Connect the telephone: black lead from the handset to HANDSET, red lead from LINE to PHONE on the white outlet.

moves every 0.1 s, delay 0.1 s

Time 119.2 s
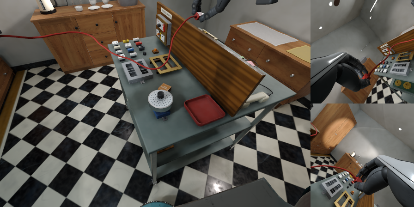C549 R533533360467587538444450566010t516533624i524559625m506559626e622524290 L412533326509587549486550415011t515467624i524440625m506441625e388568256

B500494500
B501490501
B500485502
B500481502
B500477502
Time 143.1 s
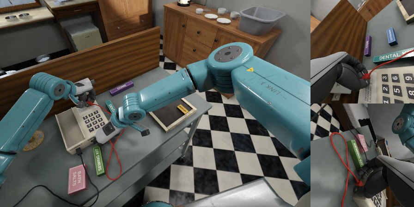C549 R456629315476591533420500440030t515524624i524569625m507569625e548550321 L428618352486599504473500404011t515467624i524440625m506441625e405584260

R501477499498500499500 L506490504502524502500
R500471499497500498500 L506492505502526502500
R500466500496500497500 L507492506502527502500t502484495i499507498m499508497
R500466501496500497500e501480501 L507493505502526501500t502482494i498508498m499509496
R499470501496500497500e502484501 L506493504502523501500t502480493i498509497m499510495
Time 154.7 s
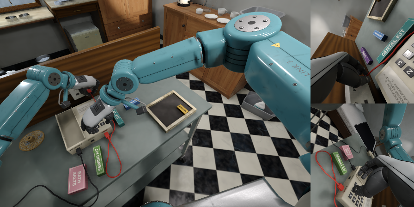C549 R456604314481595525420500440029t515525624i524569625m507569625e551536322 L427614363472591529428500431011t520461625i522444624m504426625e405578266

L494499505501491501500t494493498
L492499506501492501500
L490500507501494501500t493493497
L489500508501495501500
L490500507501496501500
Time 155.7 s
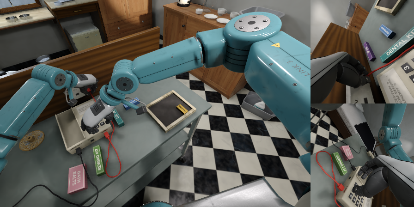C549 R456603314481595525420500440029t515525624i524569625m507569625e550536323 L425614365469592525439501421011t519462625i523444624m504426625e406578268

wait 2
L489500505502505502500
L492501501501513502500
L495502499501515501500i499506498
L498502498500514500500
L498502499500509500500
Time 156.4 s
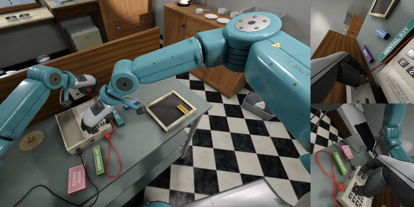C549 R456604314481595525420500440029t515525624i524569625m507569625e550536322 L426614364472591530428501431011t520460625i522443625m504426625e405578266

hold
hold
L499501500t496508500i501493501m502511500
L499501499500501501500t496518499i501486501m502506500
L500497499t496520499i501483501m502503500
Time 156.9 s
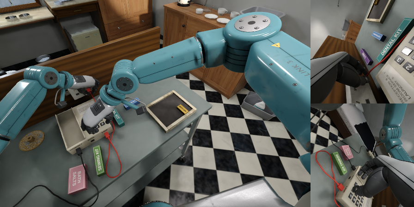C549 R456604314481595525420500440029t515525624i524569625m507569625e551536322 L426614364475591532423501436011t518461625i523443625m505428626e404577266

L502491498500501500500t498515499i501491500
L503483496499501499500t500503500i500499500
L504476495498501499500
L506467494497500498500t501496501
L507462494495500496500
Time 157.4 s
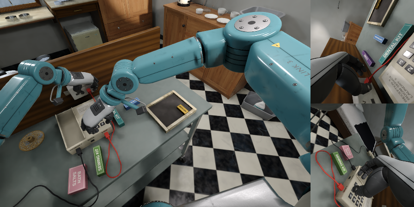C549 R456604314481595525420500440029t515525624i524569625m507569625e551536322 L427607362475592532422500438032t514478624i524430626m507431626e403575266

L506466495495500496500
L505475496496500497500
L502487497497500498500
hold
hold
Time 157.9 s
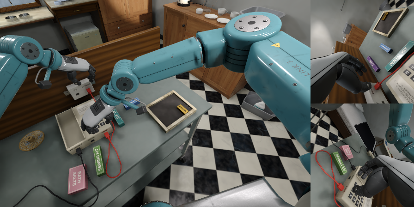C549 R456604314481595525420500440029t515525624i524569625m507569625e551536322 L430593359480595525422500438029t515475625i524431626m507431626e402568269

hold
R511498506498505502500t500493500i500506500m500506500 L498500496501498498500t500505500i500495500m500496500
R523496513496511504500t500488500i500511500m500511500 L496500490501496495500t500510500i500490500m500490500
R535494519494516505500t500489500 L494499485502494493500t500511500i500489500m500489500
R542493522493519506500e551492498 L492498482503493492500
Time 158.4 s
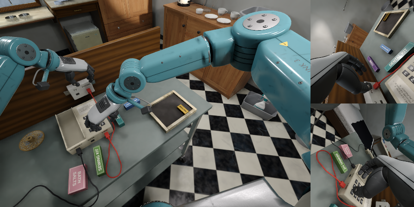C549 R461603316481595524415496447039t515520624i524574625m507574625e557535323 L429593357483595525424503436037t515479625i524427626m507427626e400570267

R546492525493521507500e554493494 L490498479503492490500
R547491525492521507500m500501500e556497489 L489499477503492489500
R547492525492521507500e554500485 L489499476503492489500
R547492524493522508500 L490498475503491489500
R547493524495522509500 L490500475504491489500
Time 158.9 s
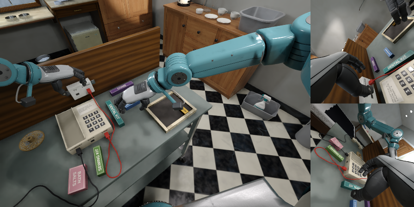C549 R484599329476595519404479483052t515513624i524580625m507580625e586533319 L425592346497596529436520426052t515487625i524420626m507419626e391577252

R547492525495521509500 L489499476505491490500
R547492525496521509500 L489499476505491490500
R546493524497522509500 L489499475505491490500
R547493524497522510500 L490499476505492490500
R546493524498521510500 L491499479505493491500e492499464
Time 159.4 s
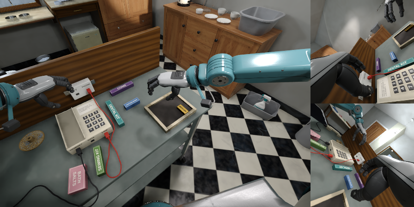C549 R509594343468592522410463524052t515513624i524580625m507580625e612540304 L420591333509592538455538419052t515487625i524420626m507419626e385582231

R543493522499520510500 L493499482504494493500
R538494519499518508500 L494500485503495495500
R528495515499513506500 L495500489503496496500
R518497510499508504500 L497500493502497497500
R509499505500504502500 L498500497
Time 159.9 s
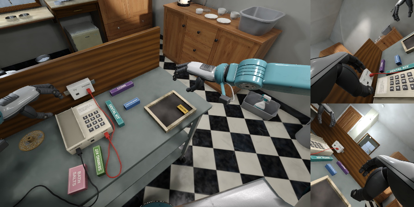C549 R530590354462587531431451553052t515513624i524580625m507580625e624544289 L416590324516587547469549419052t515487625i524420626m507419626e383581216

hold
L500500500
hold
hold
hold
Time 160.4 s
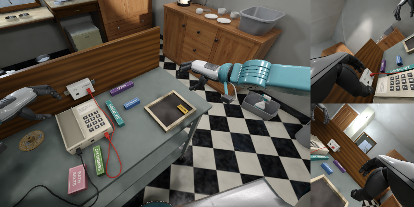C549 R532590355462587532433450555052t515513624i524580625m507580625e625545287 L416590323516587547471550419052t515487625i524420626m507419626e383581214

hold
hold
hold
hold
hold
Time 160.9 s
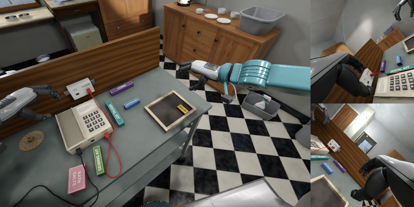C549 R532590355462587532433450555052t515513624i524580625m507580625e625545287 L416590323516587547471550419052t515487625i524420626m507419626e383581214

done
